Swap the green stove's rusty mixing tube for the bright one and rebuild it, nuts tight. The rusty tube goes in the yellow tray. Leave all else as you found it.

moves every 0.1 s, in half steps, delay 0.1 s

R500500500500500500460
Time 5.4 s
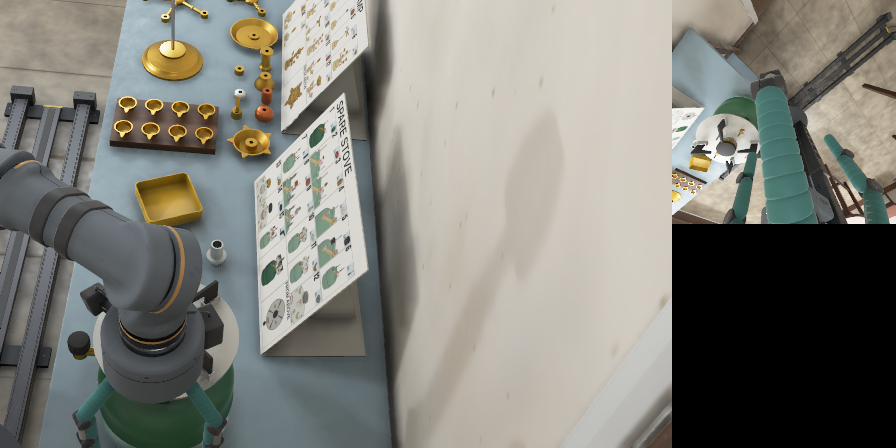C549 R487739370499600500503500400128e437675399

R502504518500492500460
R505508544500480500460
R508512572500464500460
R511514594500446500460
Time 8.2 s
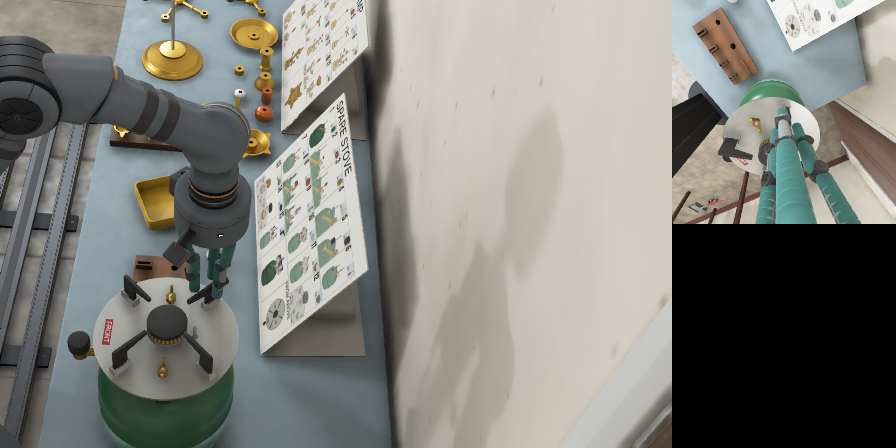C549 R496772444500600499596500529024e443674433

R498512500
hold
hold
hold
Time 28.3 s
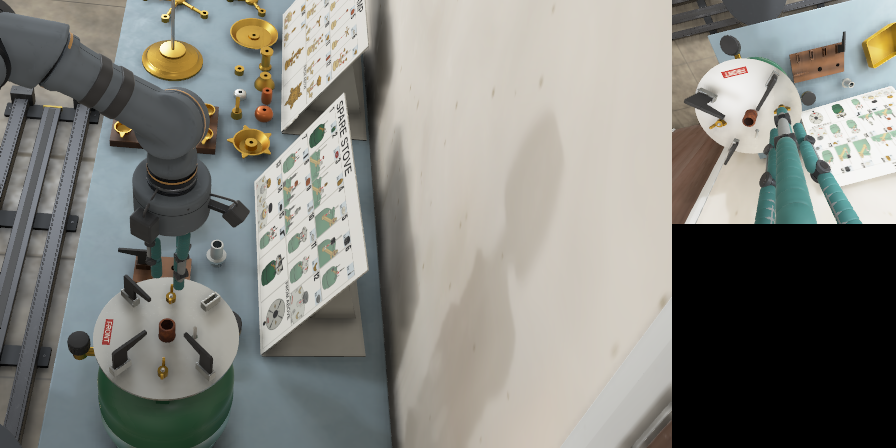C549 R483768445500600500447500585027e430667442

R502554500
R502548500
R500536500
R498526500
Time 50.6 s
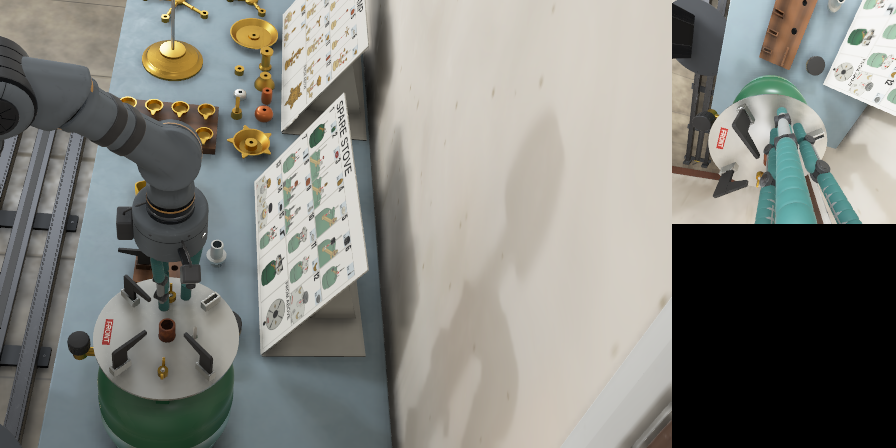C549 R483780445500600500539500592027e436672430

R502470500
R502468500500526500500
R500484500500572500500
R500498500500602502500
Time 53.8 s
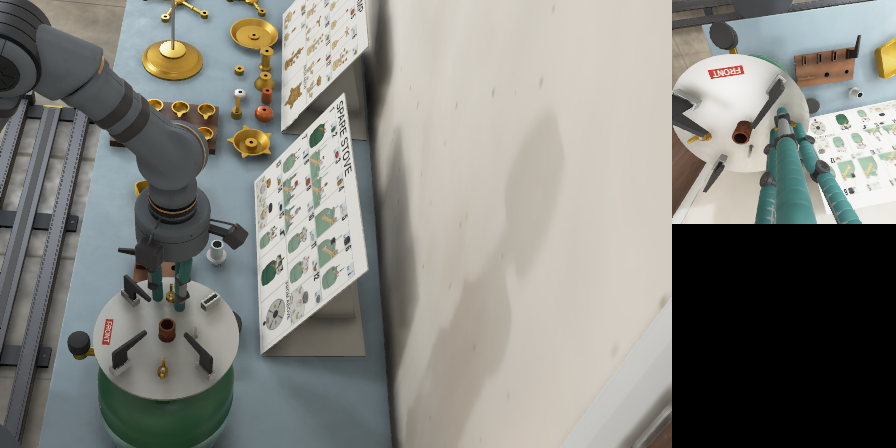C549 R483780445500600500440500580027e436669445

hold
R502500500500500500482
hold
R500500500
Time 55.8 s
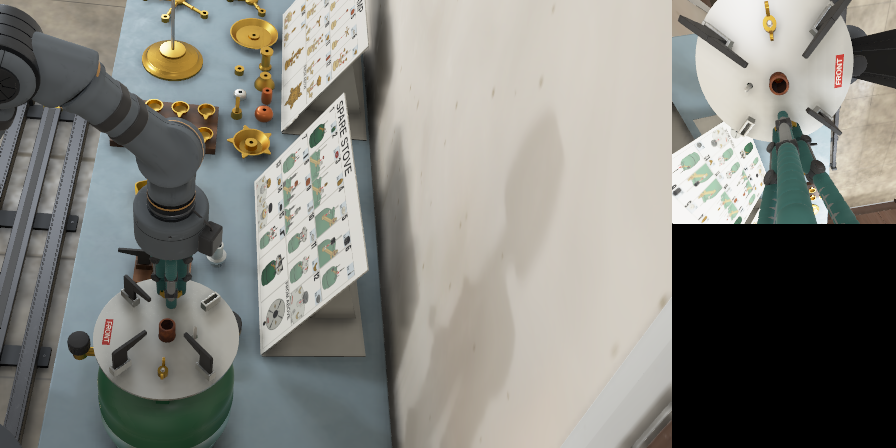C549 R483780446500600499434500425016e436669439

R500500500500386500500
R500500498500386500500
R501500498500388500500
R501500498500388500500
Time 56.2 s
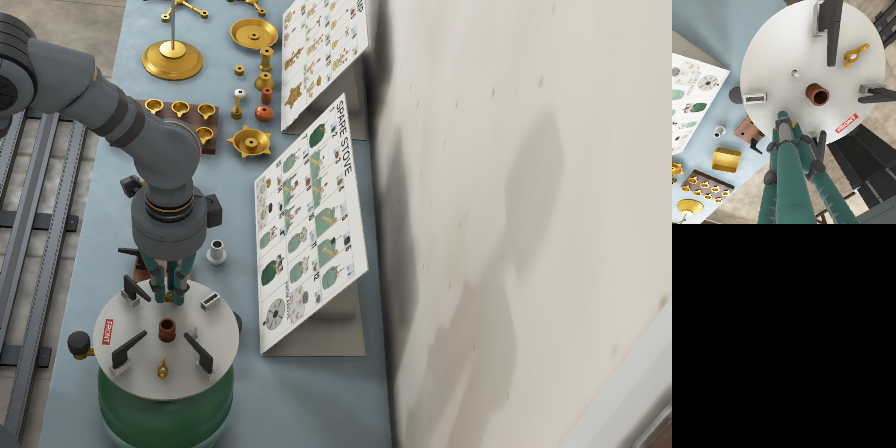C549 R482780445501600500516500401016e436670436

R501500498498386500500
R501498498498386500500
R503498497498388500500
R503498497498386499500
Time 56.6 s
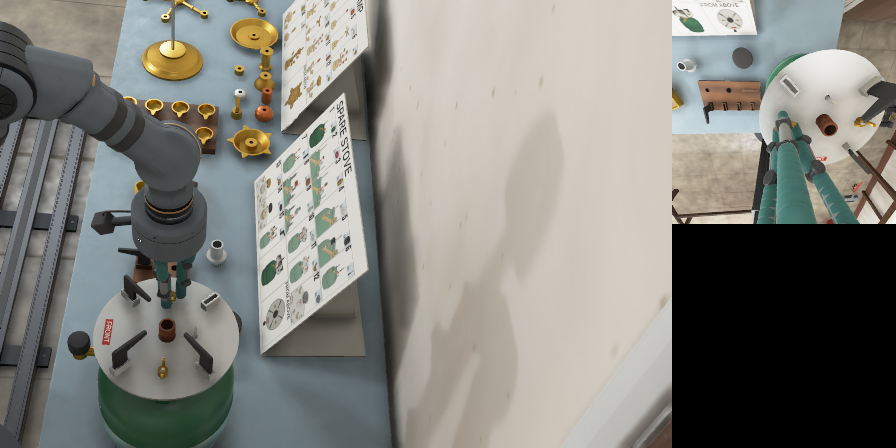C549 R482780445500600501586500448016e436670433

R504498499498386499500
R504498499498386499500
R504498499498388499500
R504498499498386499500
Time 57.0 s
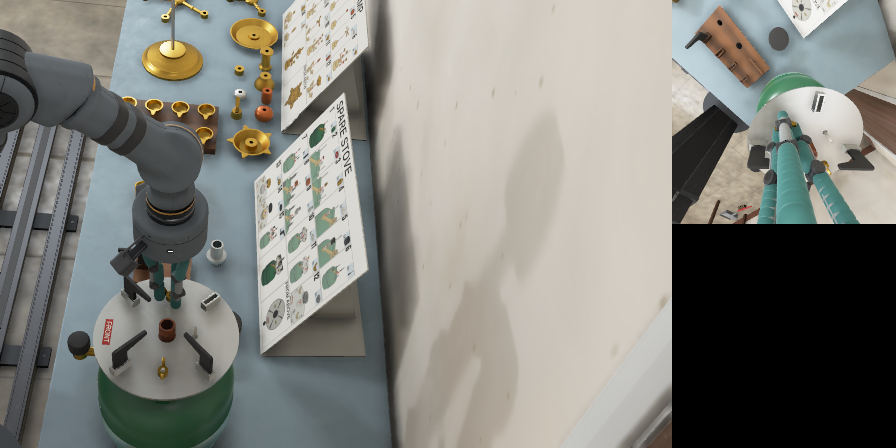C549 R482780445499600501595500532016e436671432

R504498499499386496500
R504498501499396496500
R504498501499434496500
hold
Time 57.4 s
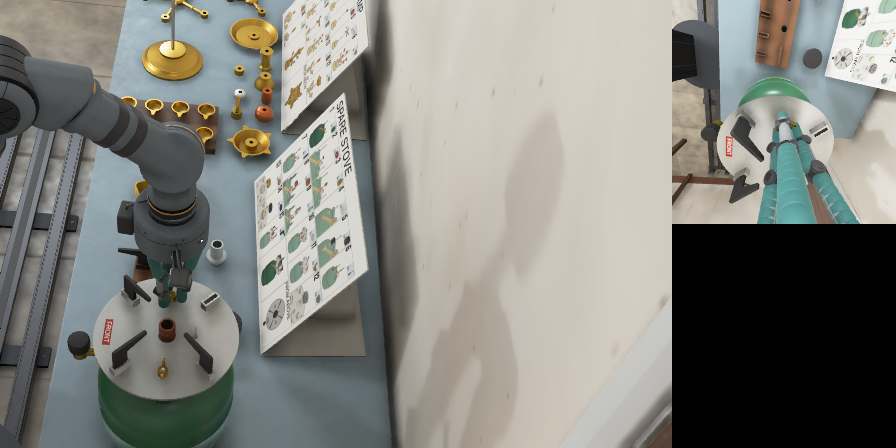C549 R483780445499600500543500590016e437672431

R504498501500496498500
hold
hold
R504498501500502498511
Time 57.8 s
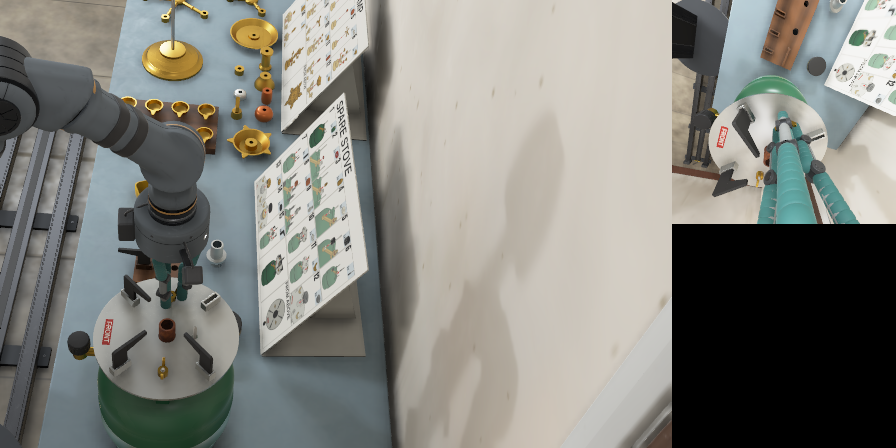C549 R483780445499600500539500592016e437672431

hold
hold
hold
R498498500
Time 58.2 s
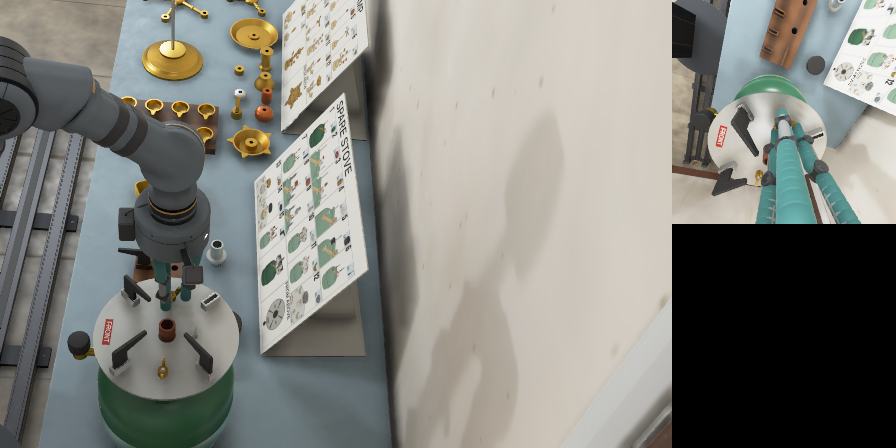C549 R483780445500600500539500592027e436672431

R496480501
R496466501500508500500
R498474500500548500500
R500492500500592502500
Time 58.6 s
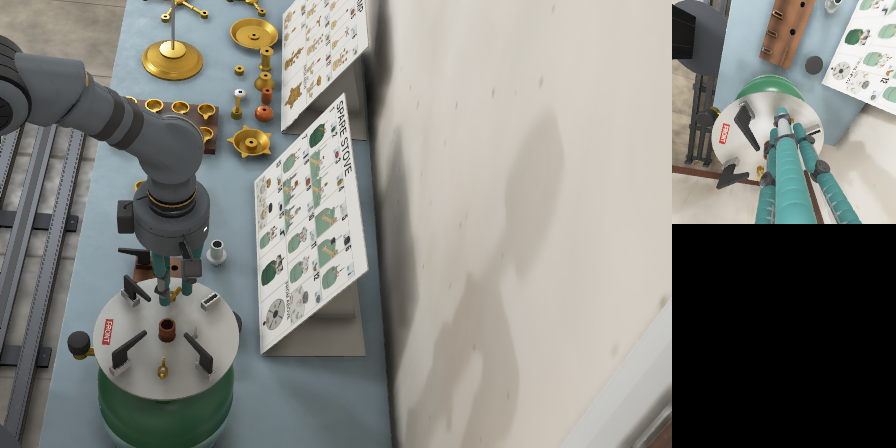C549 R483775445500600500546500589027e433670430

R500502500500610502500
R500502500500614502500
R500500500500614500500
R500500500500614500500
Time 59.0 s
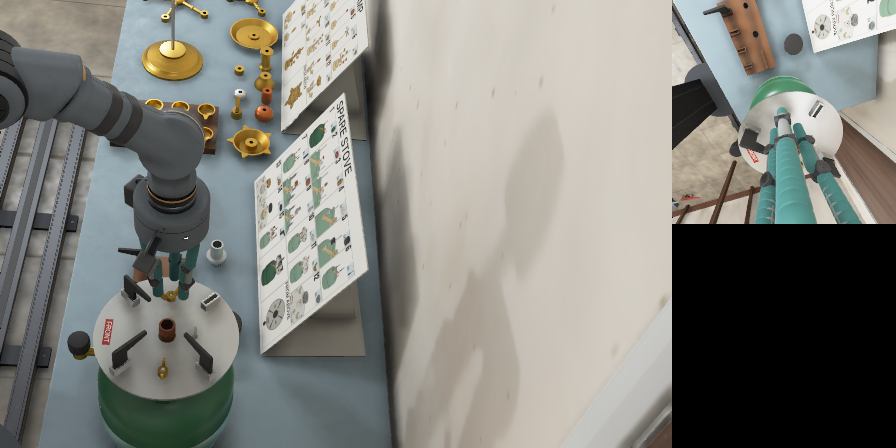C549 R483775445500600500597500525027e434670432

R500500500500614500500
R500500500500614502500
R500500500502612501500
R500500500500612500500e499500502
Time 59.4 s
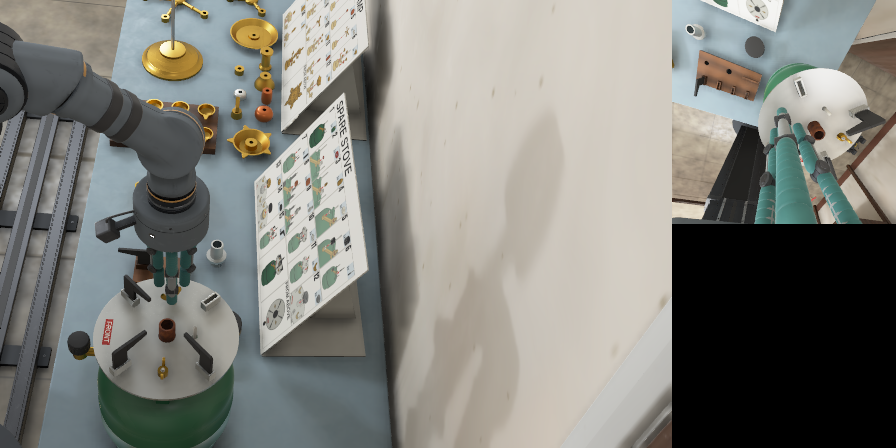C549 R483775445500600500582500442027e434669434

R498500500500614500500
R498500500500614500500
R500500500500614500500
R500500502500612500500
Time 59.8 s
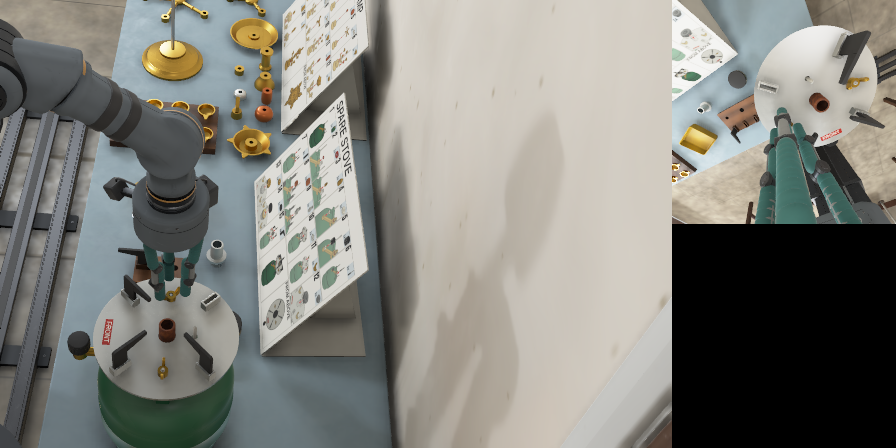C549 R483775445500600500508500400027e433669436

R500500500502612500500
R500500500502612500500
R500500500500614500500
R500500502500614502500
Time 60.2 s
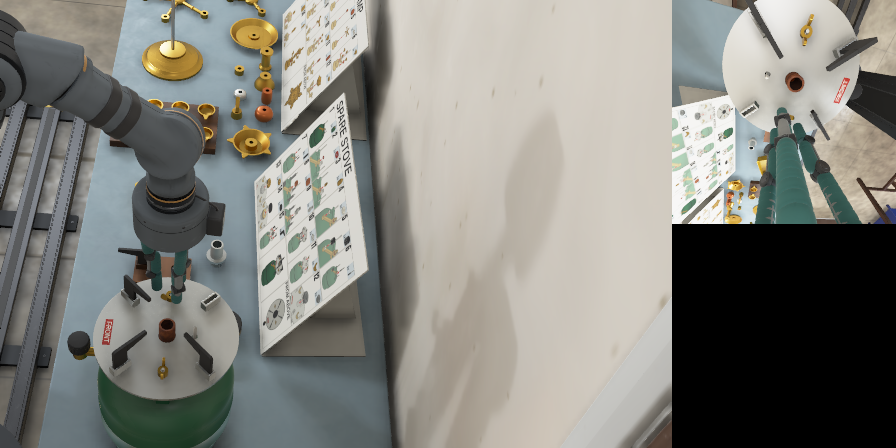C549 R483775445500600500437500422027e433668438

R500500502500612500500
R500500500500612500500
R500500498500614500500
R500500500500612500500
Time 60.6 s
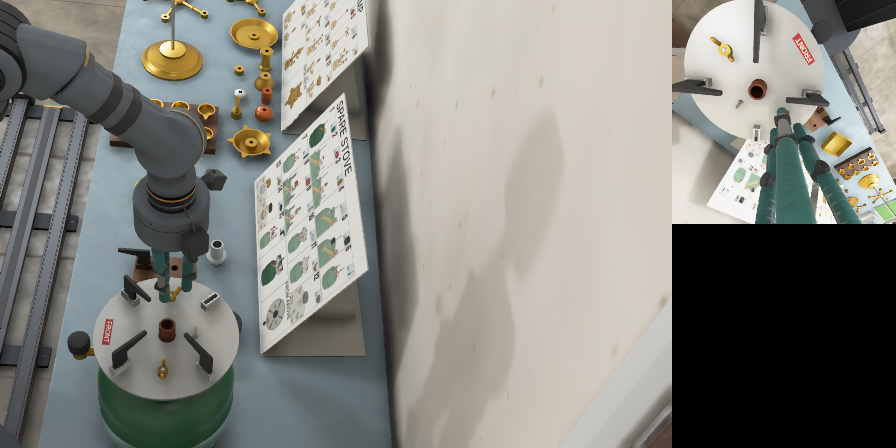C549 R483775445500600500400500509027e433668442

R500500500500612500500
R498504500500606500500
R499520502500566500500
R499534502
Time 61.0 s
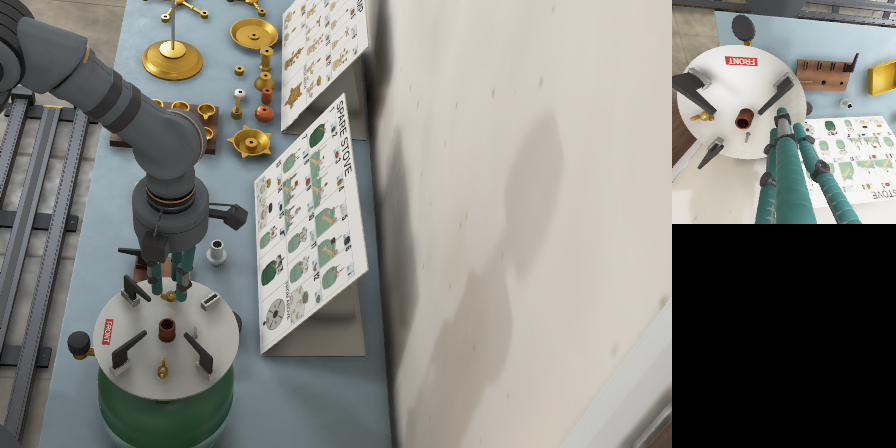C549 R483776445500600500437500578027e434668446

R500526500
R500508500500500500500
hold
hold
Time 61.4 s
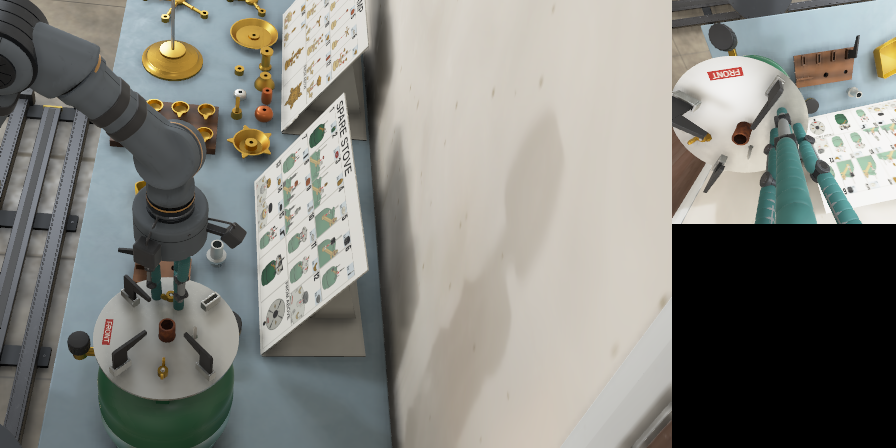C549 R483780446500600500440500580027e435669446

hold
hold
R500500500500500500482
hold
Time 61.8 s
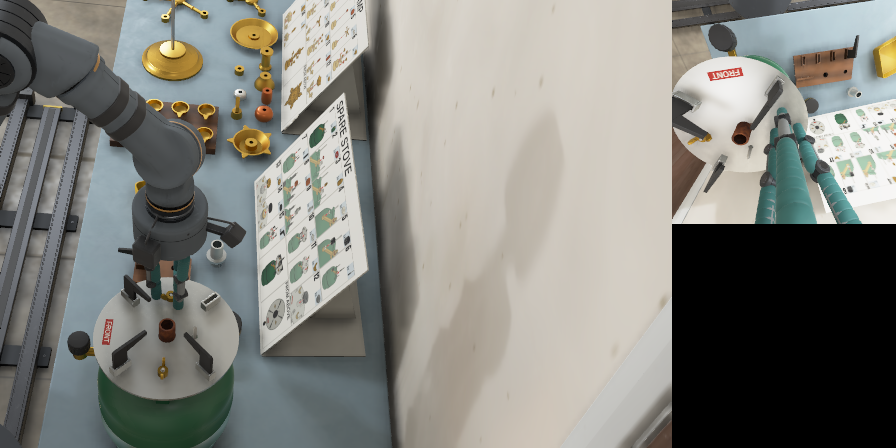C549 R483780446500600500440500580027e435669446

hold
hold
hold
hold
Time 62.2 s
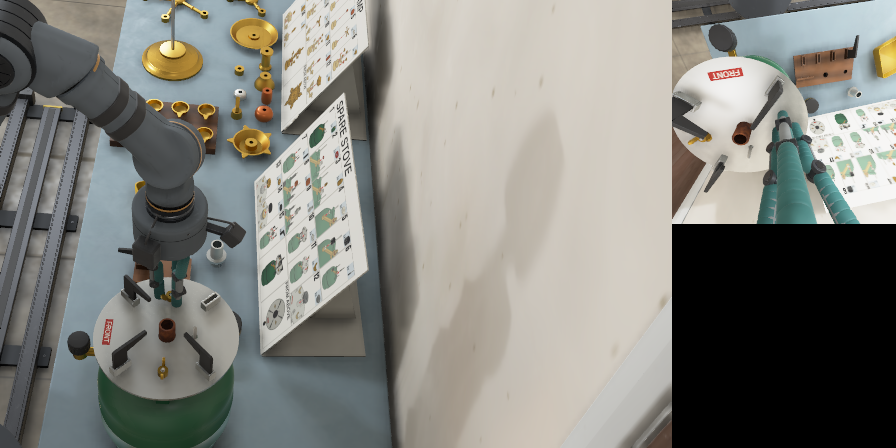C549 R483780446500600500440500580017e435669446

hold
hold
R500500500500474500500
R500500500500432500500
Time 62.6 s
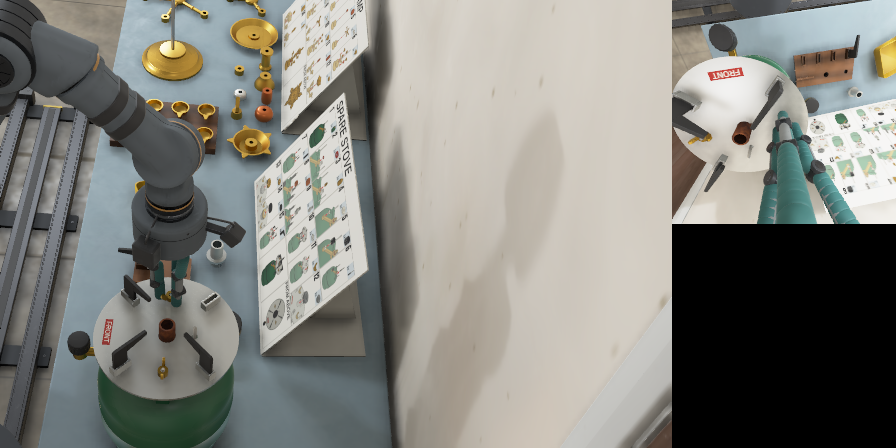C549 R483780446500600500438500579016e435669446

R500500498500404500500
R500500498498394500500
R500500498498394500500e505500478
R501500498498394500500
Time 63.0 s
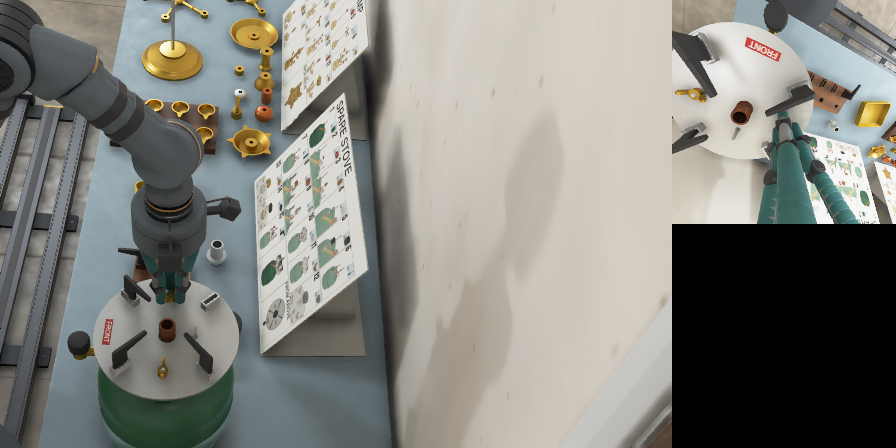C549 R482780445501600500402501518016e435669442

R501500498499394502500
R501500498498396500500
R501500498498394500500
R503500497498392500500
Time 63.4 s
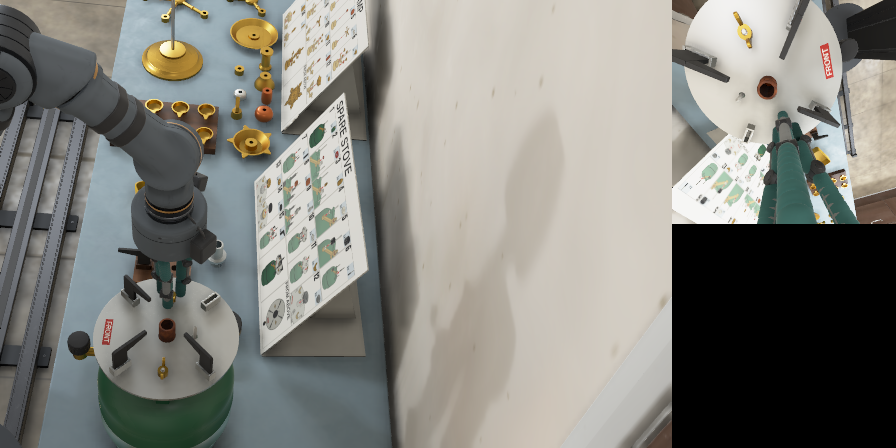C549 R482780445500600500419500441016e436669438

R504500499498394499500
R504500499498394499500
R504500499498394499500
R504500499498394499500
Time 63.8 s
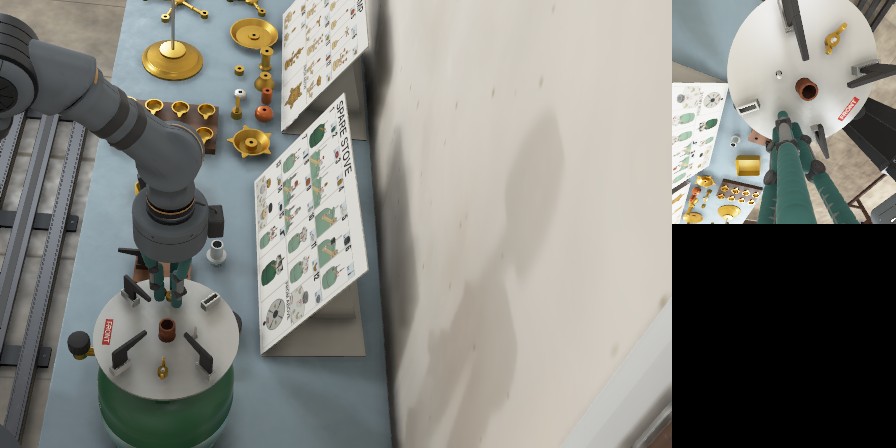C549 R482780445499600501488501401016e436670436

R504500499497394497500
R504500501499394496500
R504500501500394498500
R504500501500394498500
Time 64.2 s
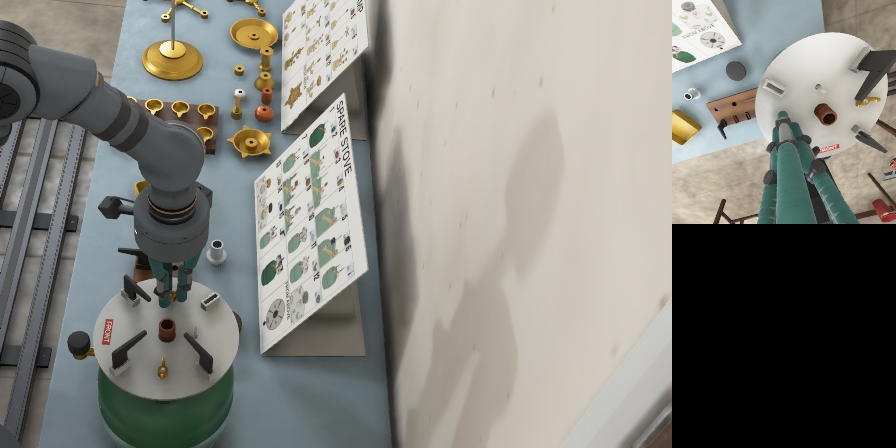C549 R483780445499600500564501423016e437671434

R504500501499394496500
R502498501499394496500
R502498501500394498500
R502498501501394498500
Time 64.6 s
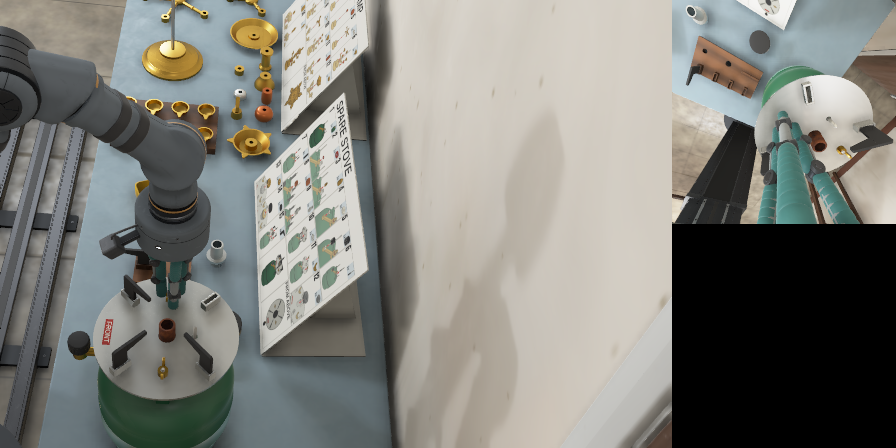C549 R483780445499600500600501495016e437671433

R502498501501394498500
R500500502500394498500
R500500502500418498500
R500498502500462500500
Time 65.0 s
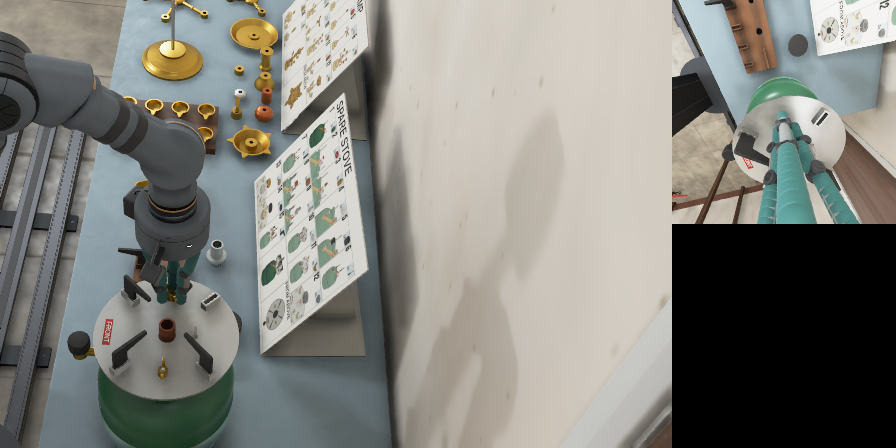C549 R483780445500600500579500561016e437671432

R500496502
R502496500500500500500
R500496500
hold
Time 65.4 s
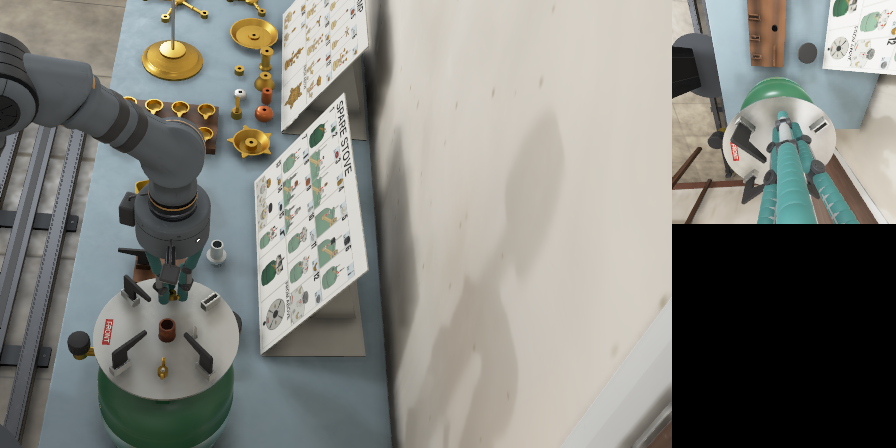C549 R483779445500600500568501574016e436671431

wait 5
R500500502
hold
hold
R500470502
